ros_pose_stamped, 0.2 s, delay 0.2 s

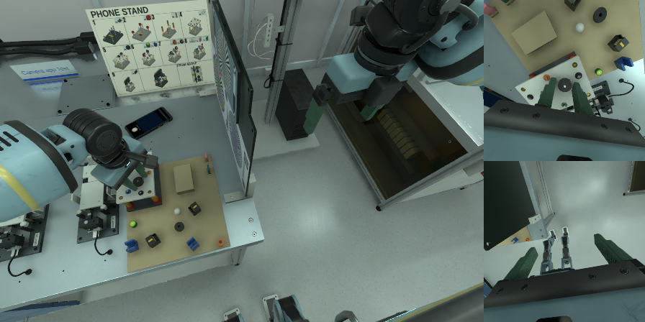R 393 -179 348, 0 0 -100, 0 -100 0, 110. L 509 248 107, 0 -2 -100, -73 68 -1, 32. Base. Camera 195 80 655, 46 -18 -87, -30 -95 4
right_pose: {position: {x: 0.3932, y: -0.1789, z: 0.3478}, orientation: {x: -1.000, y: 0.000, z: 0.000, w: 0.000}}
right_gripper: {position: 0.1100}
left_pose: {position: {x: 0.5087, y: 0.2476, z: 0.1066}, orientation: {x: 0.399, y: -0.917, z: 0.009, w: 0.003}}
left_gripper: {position: 0.0319}
base: {forward: 0.0000, left: 0.0000, turn_left: 0.000}

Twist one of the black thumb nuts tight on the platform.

right_pose: {position: {x: 0.3933, y: -0.1789, z: 0.3478}, orientation: {x: -1.000, y: 0.000, z: 0.000, w: 0.000}}
left_pose: {position: {x: 0.5085, y: 0.2473, z: 0.1075}, orientation: {x: 0.767, y: -0.641, z: 0.010, w: 0.003}}
base: {forward: 0.0000, left: 0.0001, turn_left: 0.000}
